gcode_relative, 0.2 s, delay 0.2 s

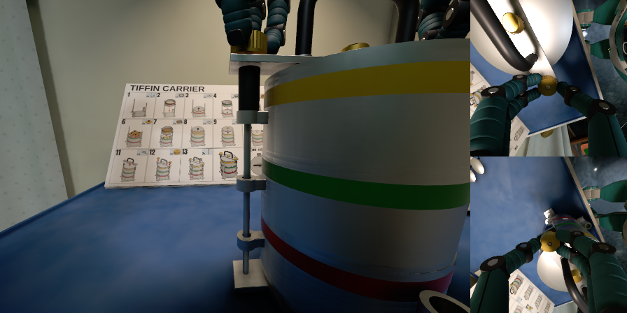R 393 -104 220, 0 1 -100, -99 15 0, 19, tips 0 -19 145, 12 17 146, -12 18 146. L 328 57 220, 1 0 -100, -99 15 -1, 19, tips 0 19 145, 12 -17 146, -12 -18 146. Base. Head 16 11. Camera 189 26 152, 94 28 -18, 28 -96 0

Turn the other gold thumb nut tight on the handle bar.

T1 G91 G1 X0.7 Y1.4 Z0.2 A0.0 B0.0 C21.4 S27.3
T1 M100 (thumb) 0.0 -2.7 0.3
T1 M100 (index) 0.0 2.8 0.0
T1 M100 (middle) 0.0 2.7 0.1
T2 G91 G1 X-0.1 Y-1.3 Z0.1 A-0.4 B0.0 C21.3 S28.0
T2 M100 (thumb) 0.0 3.9 -0.5
T2 M100 (index) 0.0 -2.8 0.0
T2 M100 (middle) 0.0 -3.0 0.2
